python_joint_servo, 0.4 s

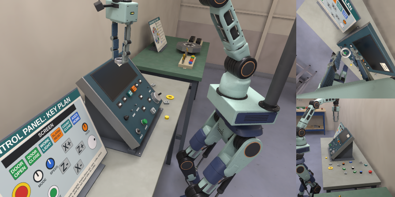R joints -10 33 1 54 -1 93 -29, 589 100 1223, -1 0 -100, 64 -77 0, 37. Torso joints 390. Base. Camera 659 902 1480, -20 -86 -47, -98 18 9
arm.servo_j([-0.167, 0.568, 0.023, 0.949, -0.016, 1.631, -0.511])
arm.gripper.move(0.037)
torso.move(0.390)
base.move(0.000, 0.000, 0.000)

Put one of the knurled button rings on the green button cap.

arm.servo_j([-0.166, 0.568, 0.023, 0.949, -0.015, 1.630, -0.512])
arm.gripper.move(0.028)
base.move(-0.028, -0.065, 0.059)
